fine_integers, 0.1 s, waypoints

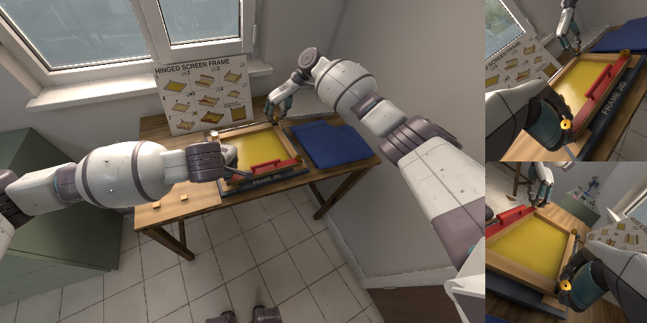R 818 -254 92, 0 0 -100, -8 100 0, 17, tips 22 38 153, 34 76 155, 9 74 155. L 539 -11 92, 0 -1 -100, -97 25 0, 17, tips 22 -37 153, 34 -73 154, 9 -76 154. Base. Head -8 54. Camera 185 -10 642, 59 -8 -80, -13 -99 0
81788,-25351,9192,1287,-31361,72,1691,2179,3788,15285,3353,7642,15471,928,7396,15456,53907,-1056,9242,19157,-24774,77,1667,2164,-3728,15279,3365,-7260,15422,891,-7609,15370,0,0,0,-1344,9353

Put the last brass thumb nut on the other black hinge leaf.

82126,-25095,8892,1211,-31305,91,268,2273,5147,14977,3314,7009,15256,891,6698,15160,54032,-872,8842,19193,-24840,66,232,2313,-5157,14892,3173,-6303,15070,876,-7079,15170,-4,-1,2,-1334,9352
